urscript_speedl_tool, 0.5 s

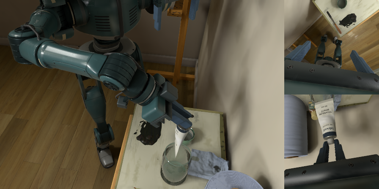R 107 481 365, 74 67 -6, 6 2 100, 17. L 99 388 655, 0 100 0, -88 0 -48, 110. Camera 766, 0 73 68, 100 -1 0

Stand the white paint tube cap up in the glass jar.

speedl(in_tool([0.001, -0.006, 0.011, 0.01, -0.04, 0.05]), a=5) # right
rq_move(231) # right
speedl(in_tool([0.000, 0.000, 0.000, 0.00, 0.00, 0.00]), a=5) # left
rq_move(0) # left
